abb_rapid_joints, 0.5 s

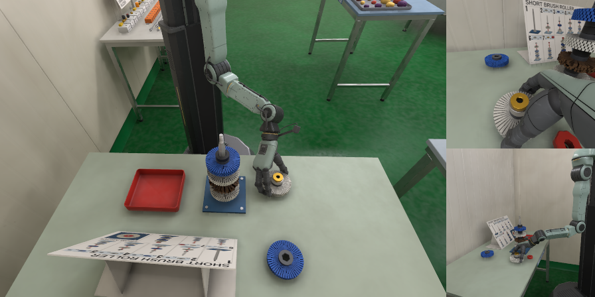R joints -3 -5 96 -37 -61 101, 578 -78 28, 49 10 -86, 20 -98 0, 107, tips 20 -7 149, 31 119 150, 8 119 150, -14 51 67. Torso joints 662. Base. Camera 867 -500 783, -55 36 -75, 58 81 -4
MoveAbsJ [-2.6,-4.8,95.8,-37.3,-61.4,101.1], vmax, fine, tool0;
g_MoveTo 107.1;
Set_thumb [20.3,-7.3,149.2];
Set_index [30.5,119.0,150.4];
Set_middle [8.0,118.8,150.2];
Set_ring [-14.2,51.4,67.4];
Set_torso [662.2];
Set_base [0.0,0.0,0.0];

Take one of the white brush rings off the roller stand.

MoveAbsJ [-2.6,-4.8,95.7,-37.3,-61.5,101.1], vmax, fine, tool0;
g_MoveTo 111.2;
Set_thumb [20.3,-8.3,149.2];
Set_index [30.6,122.6,150.4];
Set_middle [8.0,123.0,150.2];
Set_ring [-14.2,51.5,67.3];
Set_base [-0.1,0.0,0.0];
